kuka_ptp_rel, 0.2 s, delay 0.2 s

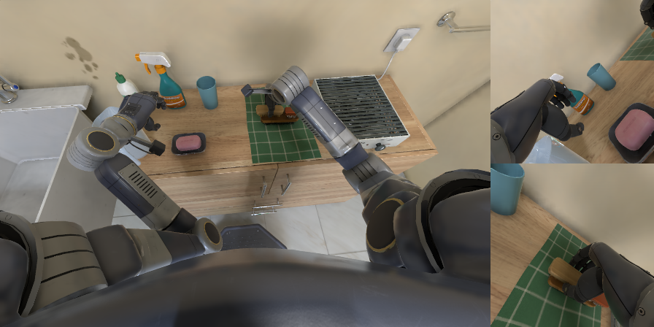R joints 32 45 -63 94 17 -83 41, 558 -135 871, 1 0 -100, 100 -6 1, 31, tips 14 24 124, 21 70 125, 3 70 125, -13 69 122, -27 67 110. L joints -55 23 80 125 20 -79 -51, 490 221 953, 48 1 -88, -84 30 -45, 43, tips 15 -18 124, 21 -76 125, 4 -76 125, -12 -77 122, -27 -79 109. Torso joints 555. Base. Head -5 64. Camera 95 -6 1394, 43 -4 -90, -9 -100 0

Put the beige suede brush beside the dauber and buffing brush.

R: PTP_REL {A1 1.21, A2 -0.79, A3 -1.18, A4 -0.62, A5 0.74, A6 2.59, A7 -2.08}
R: GRIP(16.2)
R: SET_thumb({thumb_x 0.3, thumb_y -2.2, thumb_z 0.7})
R: SET_index({index_x 0.3, index_y 1.8, index_z 0.2})
L: PTP_REL {A1 -0.23, A2 -0.15, A3 0.19, A4 -0.05, A5 0.09, A6 0.19, A7 0.03}
L: GRIP(43.8)
